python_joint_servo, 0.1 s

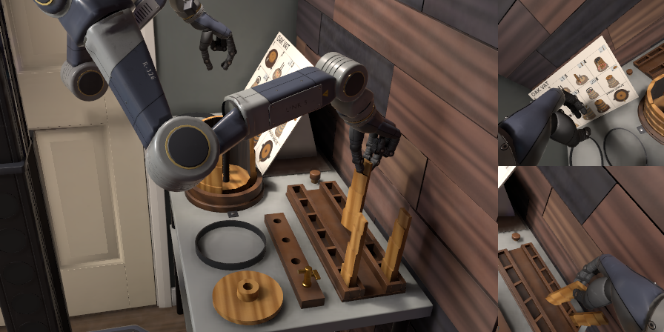R joints 48 46 -67 80 45 -62 -5, 585 -212 201, 0 -1 -100, 92 40 0, 5, tips 15 36 124, 23 56 126, 7 55 126, -10 41 57, -22 41 52. L joints 35 -3 -14 130 9 -91 -13, 378 271 251, 0 0 -100, -100 -9 0, 24, tips 15 -27 125, 24 -66 126, 6 -66 125, -10 -40 66, -22 -39 60. Torso joints 789. Base. Camera 149 -1027 703, 21 84 -50, 97 -23 3
right.servo_j([0.830, 0.811, -1.175, 1.391, 0.789, -1.075, -0.090])
right.gripper.move(0.005)
right.move_thumb(0.015, 0.036, 0.124)
right.move_index(0.023, 0.056, 0.126)
right.move_middle(0.007, 0.055, 0.126)
right.move_ring(-0.010, 0.041, 0.057)
right.move_little(-0.022, 0.041, 0.052)
left.servo_j([0.604, -0.054, -0.244, 2.264, 0.152, -1.580, -0.227])
left.gripper.move(0.024)
left.move_thumb(0.015, -0.027, 0.125)
left.move_index(0.024, -0.066, 0.126)
left.move_middle(0.006, -0.066, 0.125)
left.move_ring(-0.010, -0.040, 0.066)
left.move_little(-0.022, -0.039, 0.060)
torso.move(0.789)
base.move(0.000, 0.000, 0.000)

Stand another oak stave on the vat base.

right.servo_j([0.834, 0.821, -1.203, 1.401, 0.904, -1.086, -0.237])
right.gripper.move(0.000)
right.move_thumb(0.017, 0.053, 0.118)
right.move_index(0.022, 0.047, 0.123)
right.move_middle(0.005, 0.046, 0.122)
right.move_ring(-0.011, 0.042, 0.056)
right.move_little(-0.022, 0.042, 0.051)
left.servo_j([0.604, -0.056, -0.244, 2.263, 0.152, -1.577, -0.228])
left.move_little(-0.021, -0.039, 0.059)
